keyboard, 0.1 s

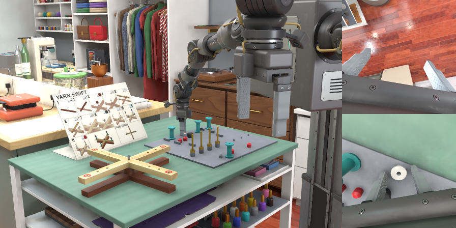R 52 577 1965, 0 100 0, 18 0 98, 48. L 149 179 674, 0 100 0, 30 0 -95, 110. Base. Camera 600, 0 24 97, 100 1 0

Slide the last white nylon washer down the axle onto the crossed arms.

-
